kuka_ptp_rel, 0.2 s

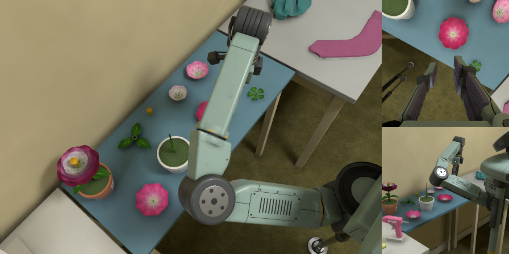R joints -50 110 59 110 65 109 -103, 622 -66 226, 10 2 -99, 55 -83 4, 30. Torso joints 533. Base. Camera 330 353 942, 37 -31 -87, -73 -68 -8

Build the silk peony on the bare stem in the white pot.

PTP_REL {A1 -2.82, A2 0.68, A3 4.65, A4 -4.73, A5 1.70, A6 -2.33, A7 5.10}
SET_torso({t1 1.5})
